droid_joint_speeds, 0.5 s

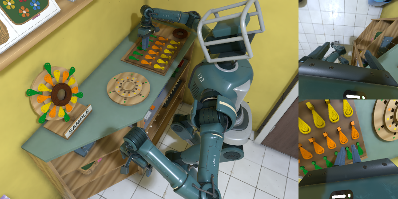R joints 74 62 -58 96 -83 102 -126, 456 -311 895, -3 25 -97, 33 92 22, 20. L joints 146 96 -122 117 -83 113 -90, 309 445 935, 0 -1 -100, 91 -40 0, 110. Torso joints 264. Base. Camera 192 827 1840, 12 -61 -78, -97 -23 3

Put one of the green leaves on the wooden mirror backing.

[0.43, -0.31, -0.52, -0.09, -0.18, 0.00, 0.06, 0.82, 0.01, -0.01, 0.01, -0.01, 0.01, 0.01, 0.00, 0.00, -0.005, 0.000, 0.000, 0.000]
